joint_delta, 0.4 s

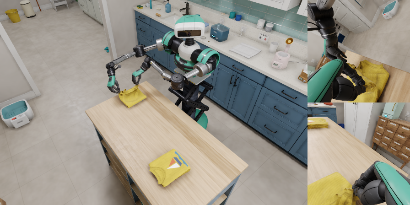R joints 76 39 -60 59 104 -67 -14, 631 -188 100, -25 40 -88, 85 53 0, 0, tips 14 41 123, 21 47 125, 3 48 126, -13 47 121, -28 49 109. L joints 85 -3 -87 92 35 -87 60, 456 -182 102, 21 17 -96, -87 49 -10, 0, tips 17 -39 125, 22 -52 126, 9 -52 125, -12 -47 122, -28 -49 109. Torso joints 260. Base. Camera 1151 1036 1200, -42 -59 -69, -79 61 -5

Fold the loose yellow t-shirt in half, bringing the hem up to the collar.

R531479496536474497575501t508542472i496475485m503485491r500500500l500500500 L521570537583533463477501t506451468i496531483m496514492r500499500l500500500
